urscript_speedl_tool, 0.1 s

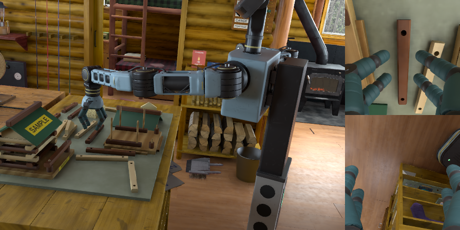R 425 495 1975, 0 100 0, 19 0 -98, 112, tips 19 -66 131, 19 66 131, -19 66 131, -19 -66 131. L -293 557 1360, 0 100 0, -99 0 11, 33, tips 19 24 131, 19 -24 131, -19 -24 131, -19 24 131. Base. Camera 629, 3 34 94, 100 -8 0

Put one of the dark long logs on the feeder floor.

speedl(in_tool([0.000, 0.000, 0.000, 0.00, 0.00, 0.00]), a=5) # right
rq_move(0) # right
set_thumb([0.000, 0.000, 0.000]) # right
set_index([0.000, 0.000, 0.000]) # right
set_middle([0.000, 0.000, 0.000]) # right
set_ring([0.000, 0.000, 0.000]) # right
speedl(in_tool([0.003, 0.005, 0.076, 0.00, 0.00, 0.00]), a=5) # left
rq_move(181) # left
set_thumb([0.000, 0.000, 0.000]) # left
set_index([0.000, 0.000, 0.000]) # left
set_middle([0.000, 0.000, 0.000]) # left
set_ring([0.000, 0.000, 0.000]) # left
set_base([0.000, 0.000, 0.00])
